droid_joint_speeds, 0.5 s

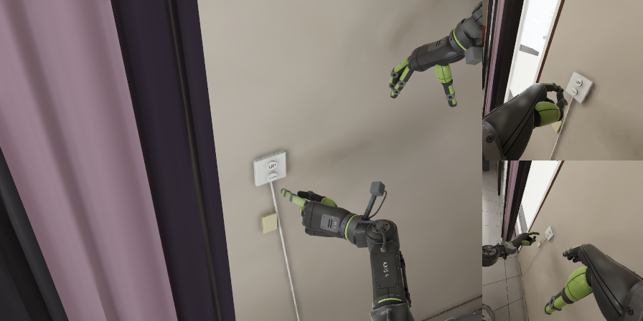R joints 128 42 -78 110 -85 102 -111, 402 -142 1275, 0 0 -100, 100 0 0, 96, tips 15 -12 123, 21 106 124, 4 106 125, -13 107 122, -28 104 102. L joints 67 24 -87 97 -12 -54 150, 612 -44 1003, 52 -74 -42, -85 -46 -25, 0, tips 33 -78 94, 29 -110 121, 5 -41 64, -10 -37 58, -22 -37 54. Torso joints 434. Camera 275 1031 2146, 32 -67 -67, -93 -37 -6

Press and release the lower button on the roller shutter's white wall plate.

[0.00, 0.00, 0.00, 0.00, 0.00, 0.00, 0.00, 0.00, 0.000, 0.000, 0.000, 0.000, 0.000, 0.000, 0.000, 0.000, 0.000, 0.000, 0.000, 0.000, 0.000, 0.000, 0.000, 0.00, -0.31, 0.08, -0.49, 0.00, 0.19, -0.05, 1.00, 0.000, 0.000, 0.000, 0.000, 0.000, 0.000, 0.000, 0.000, 0.000, 0.000, 0.000, 0.000, 0.000, 0.000, 0.000, -0.001]
